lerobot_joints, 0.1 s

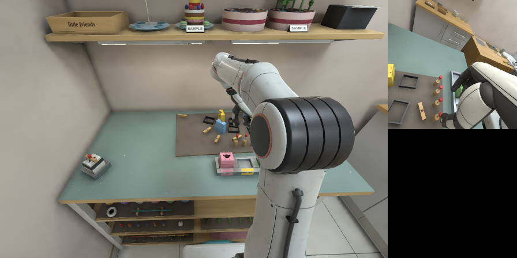R joints -3 15 89 -69 112 86, 577 -101 147, 7 1 -100, -42 -91 -3, 42, tips 21 23 177, 21 110 178, 9 62 105, -14 57 94, -30 55 84. Torso joints 326. Base. Camera 25 153 621, 75 -3 -66, -3 -100 0
{"j1.pos": -3.0, "j2.pos": 14.8, "j3.pos": 88.7, "j4.pos": -68.5, "j5.pos": 111.8, "j6.pos": 85.7, "grip.pos": 31, "thumb_x.pos": 20.9, "thumb_y.pos": 22.8, "thumb_z.pos": 176.6, "index_x.pos": 21.4, "index_y.pos": 110.0, "index_z.pos": 178.2, "middle_x.pos": 9.1, "middle_y.pos": 62.0, "middle_z.pos": 105.0, "ring_x.pos": -14.0, "ring_y.pos": 56.8, "ring_z.pos": 94.0, "little_x.pos": -29.9, "little_y.pos": 55.5, "little_z.pos": 84.5, "t1.pos": 326.3, "forward.pos": 0.0, "left.pos": 0.0, "turn_left.pos": 0.0}

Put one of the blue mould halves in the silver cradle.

{"j1.pos": -6.0, "j2.pos": 23.7, "j3.pos": 78.3, "j4.pos": -70.5, "j5.pos": 118.3, "j6.pos": 93.8, "grip.pos": 31, "thumb_x.pos": 20.9, "thumb_y.pos": 22.7, "thumb_z.pos": 176.6, "index_x.pos": 21.4, "index_y.pos": 110.1, "index_z.pos": 178.2, "middle_x.pos": 9.1, "middle_y.pos": 62.0, "middle_z.pos": 105.2, "ring_x.pos": -14.1, "ring_y.pos": 56.8, "ring_z.pos": 93.8, "little_x.pos": -29.7, "little_y.pos": 55.6, "little_z.pos": 84.1, "t1.pos": 326.3, "forward.pos": -0.3, "left.pos": 0.1, "turn_left.pos": 0.0}
